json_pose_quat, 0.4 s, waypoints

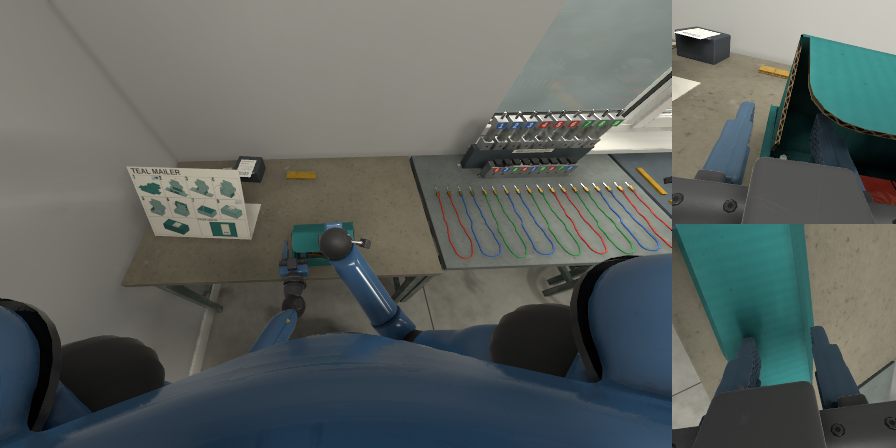R 458 -20 201, 54 0 -84, 84 0 54, 45. L 482 122 117, 100 2 -1, 2 -100 2, 50. Base. Camera 98 -4 858, 53 -4 -85, -7 -100 0
{"right": {"position": [0.458, -0.020, 0.201], "rotation": [0.200, 0.677, 0.680, 0.199], "gripper": 0.045}, "left": {"position": [0.482, 0.122, 0.117], "rotation": [0.001, -0.711, -0.012, -0.703], "gripper": 0.050}, "base": [0.000, 0.000, 0.000]}

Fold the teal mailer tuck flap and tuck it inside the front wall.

{"right": {"position": [0.459, -0.021, 0.200], "rotation": [0.201, 0.677, 0.679, 0.201]}, "left": {"position": [0.477, 0.123, 0.116], "rotation": [0.003, -0.715, -0.014, -0.699]}}
